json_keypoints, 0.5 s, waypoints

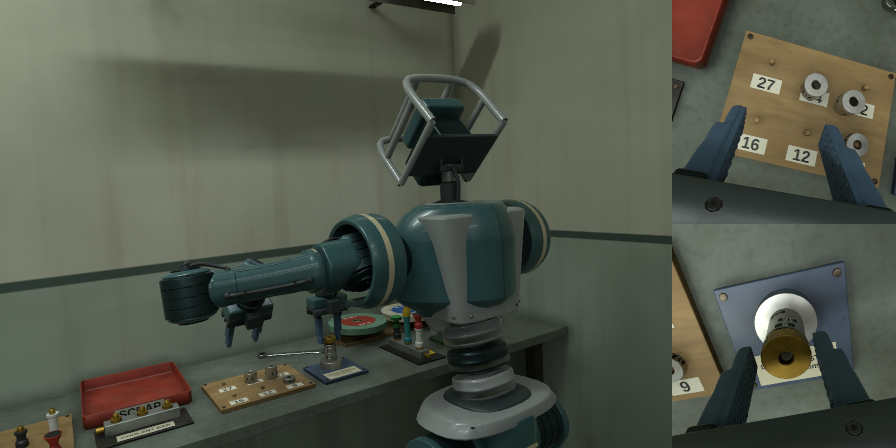R 460 65 944, 0 1 -100, -1 -100 -1, 45. L 421 335 1009, 55 0 -84, 1 -100 0, 58. Base. Camera -720 740 1365, 85 -52 -7, -52 -85 -6
{"right": {"points": [460.0, 64.8, 1064.2, 460.6, 98.2, 944.4, 459.9, 32.8, 944.0]}, "left": {"points": [355.2, 334.1, 1109.7, 421.4, 295.5, 1009.4, 420.5, 373.8, 1009.3]}, "base": [0.0, 0.0, 0.000]}

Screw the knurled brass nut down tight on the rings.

{"right": {"points": [459.8, 63.6, 1064.1, 431.7, 80.7, 944.1, 488.5, 48.2, 944.1]}, "left": {"points": [355.2, 334.0, 1109.7, 421.4, 295.4, 1009.4, 420.5, 373.7, 1009.3]}, "base": [0.0, 0.1, 0.000]}
